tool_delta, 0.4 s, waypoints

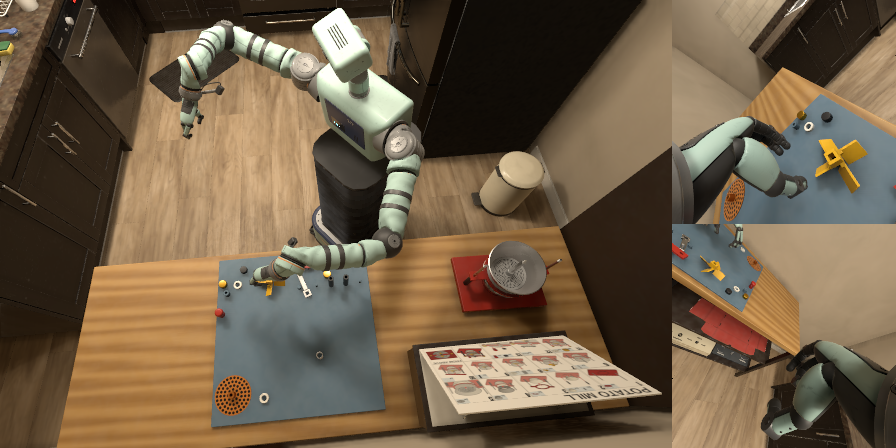R -471 921 776, -12 99 8, -37 3 -93, 28, tips 13 12 90, 13 67 92, 5 36 62. L -221 1066 314, 1 100 0, 99 0 13, 41, tips 12 -13 104, 18 -65 106, 3 -66 105. Base. Camera 1207, -1 90 43, 100 1 0

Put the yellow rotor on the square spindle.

R500500500500500500501t500500500i500500500m500500500 L532488560501500521497t500497500i500503500m501502500 B500500500
